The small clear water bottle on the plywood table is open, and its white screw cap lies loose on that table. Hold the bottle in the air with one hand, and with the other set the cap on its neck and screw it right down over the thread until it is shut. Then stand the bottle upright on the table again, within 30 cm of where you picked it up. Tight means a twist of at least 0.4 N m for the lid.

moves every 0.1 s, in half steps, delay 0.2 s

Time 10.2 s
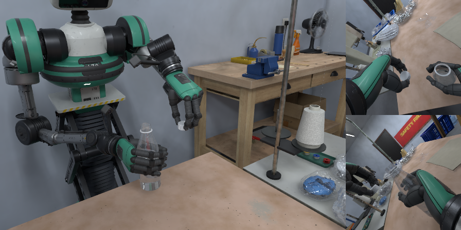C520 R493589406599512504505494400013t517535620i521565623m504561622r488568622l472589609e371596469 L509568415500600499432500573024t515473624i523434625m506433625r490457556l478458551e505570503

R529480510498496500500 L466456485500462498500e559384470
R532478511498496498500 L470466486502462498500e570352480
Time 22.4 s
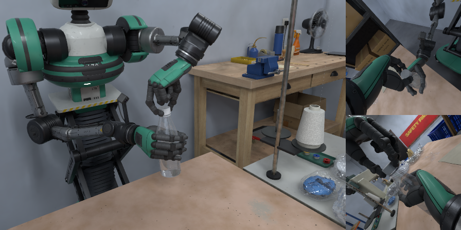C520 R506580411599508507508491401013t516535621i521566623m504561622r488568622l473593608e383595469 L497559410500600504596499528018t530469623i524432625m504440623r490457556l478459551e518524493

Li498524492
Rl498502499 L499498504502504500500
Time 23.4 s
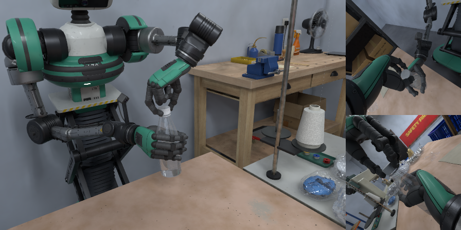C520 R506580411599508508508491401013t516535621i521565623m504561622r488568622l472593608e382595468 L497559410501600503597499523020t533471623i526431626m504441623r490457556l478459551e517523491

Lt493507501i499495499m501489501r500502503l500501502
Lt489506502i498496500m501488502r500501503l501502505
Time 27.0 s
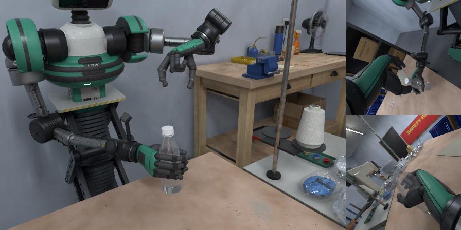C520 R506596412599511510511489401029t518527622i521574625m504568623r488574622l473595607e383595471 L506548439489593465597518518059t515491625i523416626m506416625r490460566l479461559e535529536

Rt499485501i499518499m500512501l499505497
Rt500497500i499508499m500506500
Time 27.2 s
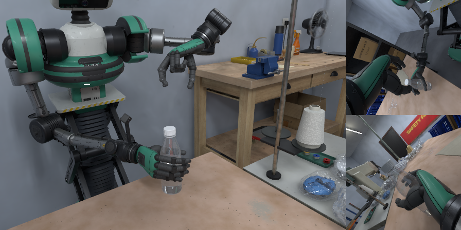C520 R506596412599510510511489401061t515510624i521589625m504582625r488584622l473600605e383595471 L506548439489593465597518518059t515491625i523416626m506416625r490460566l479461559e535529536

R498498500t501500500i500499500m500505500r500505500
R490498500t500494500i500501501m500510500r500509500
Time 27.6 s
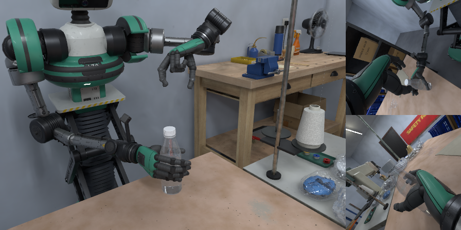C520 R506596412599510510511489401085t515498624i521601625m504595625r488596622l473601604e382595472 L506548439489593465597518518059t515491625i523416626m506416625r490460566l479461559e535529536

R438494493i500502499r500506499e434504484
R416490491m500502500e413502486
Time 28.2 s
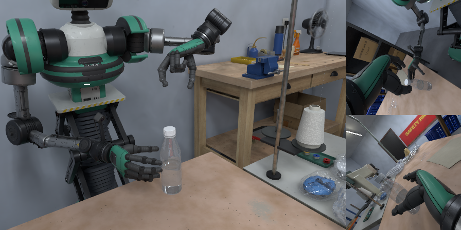C520 R485593409599510510511489401096t515488623i521601626m504606625r488607621l473601604e363596468 L506548439489593465597518518059t515491625i523416626m506416625r490460566l479461559e535529536

R458470495e452484484
R480482496
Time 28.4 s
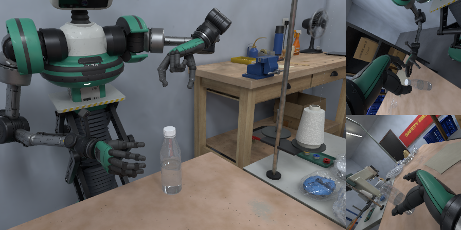C520 R474587409599510510511489401096t515488623i521601626m504606625r488607621l473601604e349592465 L506548439489593465597518518059t515491625i523416626m506416625r490460566l479461559e535528537

hold
hold
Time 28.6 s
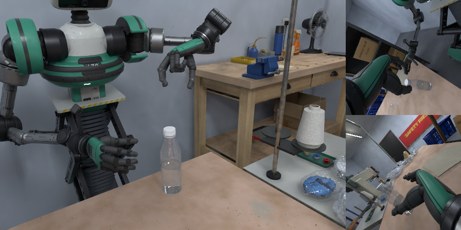C520 R472585408599510510511489401096t515488623i521601626m504606625r488607621l473601604e346591463 L506548439489593465597518518059t515491625i523416626m506416625r490460566l479461559e535529537

hold
hold
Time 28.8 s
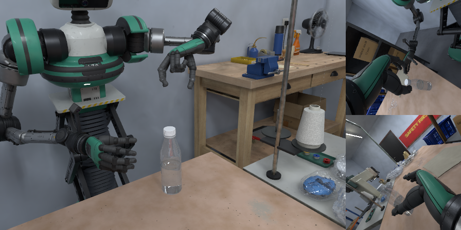C520 R472585408599510510511489401096t515488623i521601626m504606625r488607621l473601604e346591463 L506548439489593465597518518059t515491625i523416626m506416625r490460566l479461559e535528537

hold
hold
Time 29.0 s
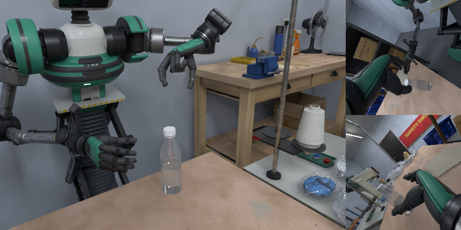C520 R472585408599510510511489401096t515488623i521601626m504606625r488607621l473601604e346591463 L506548439489593465597518518059t515491625i523416626m506416625r490460566l479461559e535528537

R500500500
hold
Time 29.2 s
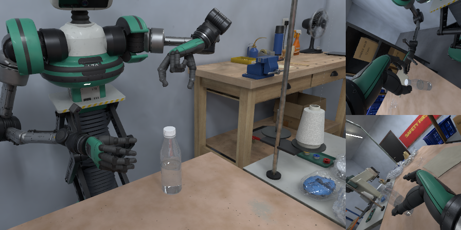C520 R472585408599510510511489401096t515488623i521601626m504606625r488607621l473601604e346591463 L506548439489593465597518518059t515491625i523416626m506416625r490460566l479461559e535528537

hold
hold
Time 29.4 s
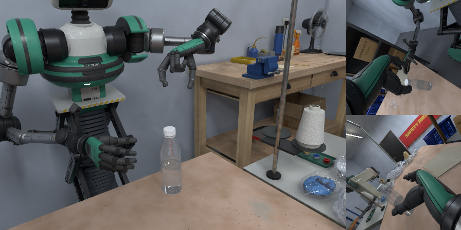C520 R472585408599510510511489401096t515488623i521601626m504606625r488607621l473602604e346591463 L506548439489593465597518518059t515491625i523416626m506416625r490460566l479461559e535528537

R500500500
hold
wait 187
done
